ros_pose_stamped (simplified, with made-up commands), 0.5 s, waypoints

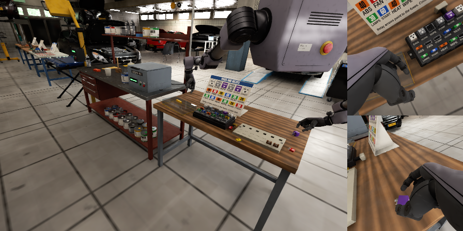R 205 -475 59, 1 71 -71, 99 -11 -10, 19, tips 15 22 124, 23 70 125, 5 43 74, -11 40 66, -27 37 59. L 598 259 217, -46 34 -82, -51 65 56, 24, tips 15 -20 124, 23 -73 125, 5 -44 74, -11 -40 66, -27 -38 59. Base. Camera -629 583 631, 88 -15 -46, -15 -99 4
right_pose: {position: {x: 0.2045, y: -0.4754, z: 0.0592}, orientation: {x: -0.700, y: -0.603, z: -0.252, w: 0.287}}
right_gripper: {position: 0.0193}
right_thumb: {thumb_x: 0.0154, thumb_y: 0.0223, thumb_z: 0.1239}
right_index: {index_x: 0.0225, index_y: 0.0699, index_z: 0.1251}
right_middle: {middle_x: 0.0050, middle_y: 0.0433, middle_z: 0.0743}
right_ring: {ring_x: -0.0113, ring_y: 0.0401, ring_z: 0.0656}
right_little: {little_x: -0.0270, little_y: 0.0373, little_z: 0.0593}
left_pose: {position: {x: 0.5983, y: 0.2589, z: 0.2172}, orientation: {x: 0.334, y: -0.893, z: -0.254, w: 0.165}}
left_gripper: {position: 0.0235}
left_thumb: {thumb_x: 0.0145, thumb_y: -0.0197, thumb_z: 0.1240}
left_index: {index_x: 0.0228, index_y: -0.0727, index_z: 0.1252}
left_middle: {middle_x: 0.0050, middle_y: -0.0437, middle_z: 0.0738}
left_ring: {ring_x: -0.0113, ring_y: -0.0401, ring_z: 0.0663}
left_little: {little_x: -0.0271, little_y: -0.0377, little_z: 0.0595}
base: {forward: 0.0000, left: 0.0000, turn_left: 0.000}

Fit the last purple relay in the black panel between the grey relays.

right_pose: {position: {x: 0.2146, y: -0.4782, z: 0.0413}, orientation: {x: -0.700, y: -0.603, z: -0.251, w: 0.287}}
right_gripper: {position: 0.0228}
right_thumb: {thumb_x: 0.0144, thumb_y: 0.0203, thumb_z: 0.1239}
right_index: {index_x: 0.0225, index_y: 0.0729, index_z: 0.1251}
right_middle: {middle_x: 0.0050, middle_y: 0.0433, middle_z: 0.0744}
right_ring: {ring_x: -0.0114, ring_y: 0.0400, ring_z: 0.0657}
right_little: {little_x: -0.0271, little_y: 0.0373, little_z: 0.0587}
left_pose: {position: {x: 0.5982, y: 0.2590, z: 0.2171}, orientation: {x: 0.334, y: -0.893, z: -0.254, w: 0.165}}
left_gripper: {position: 0.0236}
left_thumb: {thumb_x: 0.0144, thumb_y: -0.0195, thumb_z: 0.1240}
left_index: {index_x: 0.0230, index_y: -0.0733, index_z: 0.1256}
left_middle: {middle_x: 0.0050, middle_y: -0.0435, middle_z: 0.0742}
left_ring: {ring_x: -0.0112, ring_y: -0.0398, ring_z: 0.0662}
left_little: {little_x: -0.0267, little_y: -0.0377, little_z: 0.0597}
